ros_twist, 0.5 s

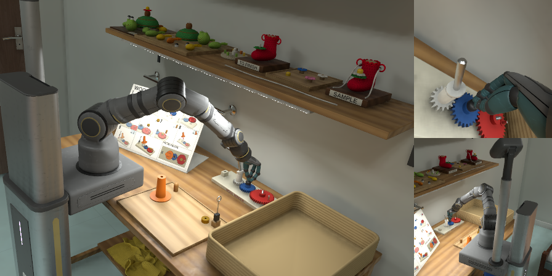R 536 -294 74, 0 0 -100, 91 -42 0, 0, tips 12 36 104, 20 42 105, 5 44 104. Base. Camera -587 -1003 811, 70 59 -41, 67 -73 10

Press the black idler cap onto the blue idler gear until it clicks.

twist: {linear: {x: 0.000, y: 0.000, z: -0.004}, angular: {x: 0.00, y: 0.00, z: 0.00}}
gripper: {position: 0.000}
thumb: {thumb_x: 0.004, thumb_y: 0.026, thumb_z: -0.013}
index: {index_x: -0.004, index_y: -0.012, index_z: -0.005}
middle: {middle_x: -0.001, middle_y: -0.013, middle_z: -0.006}
cmd_vel: {linear: {x: 0.000, y: 0.000}, angular: {z: 0.000}}
